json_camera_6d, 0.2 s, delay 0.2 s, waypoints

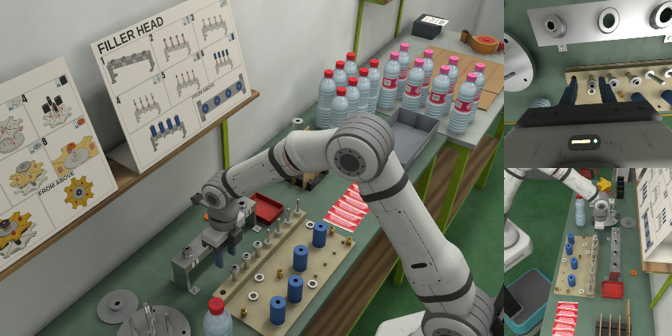R -66 222 1266, 1 78 63, 59 -51 62, 40. Base. Camera 1084, -1 -78 -63
{"arm": {"position": [-0.066, 0.222, 1.266], "rotation": [-0.807, -0.367, 0.463, 0.591, -0.511, 0.625], "gripper": 0.040}, "base": [0.000, 0.000, 0.000]}

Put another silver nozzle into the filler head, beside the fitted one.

{"arm": {"position": [-0.046, 0.231, 1.266], "rotation": [-0.802, -0.369, 0.469, 0.597, -0.508, 0.621], "gripper": 0.040}, "base": [0.001, 0.000, 0.000]}
